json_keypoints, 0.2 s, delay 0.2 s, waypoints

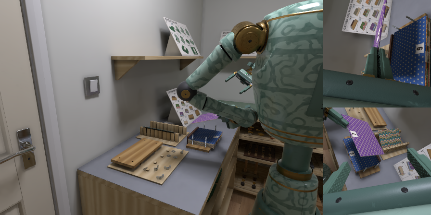R 469 151 330, -39 77 -50, 56 63 54, 110. L 259 266 194, 89 37 -25, -14 -30 -94, 3. Base. Camera -780 484 507, 96 9 -25, 10 -100 0
{"right": {"points": [515.8, 57.6, 390.0, 432.6, 109.7, 295.2, 506.0, 191.4, 364.8]}, "left": {"points": [152.2, 221.2, 224.2, 257.7, 262.6, 183.0, 261.0, 269.4, 204.7]}, "base": [0.0, 0.0, 0.000]}

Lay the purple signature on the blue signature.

{"right": {"points": [515.8, 58.4, 389.5, 432.7, 110.5, 294.7, 506.0, 192.2, 364.4]}, "left": {"points": [163.1, 206.2, 203.7, 267.0, 247.0, 158.5, 271.9, 250.7, 177.6]}, "base": [0.2, 0.1, -0.001]}
